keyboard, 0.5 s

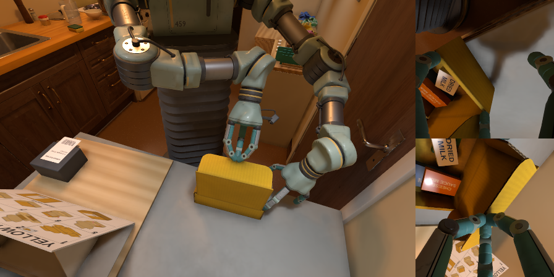R 93 418 338, -15 82 -56, -21 -58 -79, 0, tips 0 -6 146, 5 5 147, -6 5 146. L 243 577 317, -28 96 7, 93 29 -24, 132, tips 0 73 147, 64 -37 146, -64 -37 146. Base. Camera 649, 2 72 70, 100 -3 0

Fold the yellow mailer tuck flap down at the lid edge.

R> a3 f35 s11 i2 l1 thumb 0 4 -3 index -3 -2 -3 middle 4 -3 -3 L> x15 index -1 -1 1 middle 1 0 1
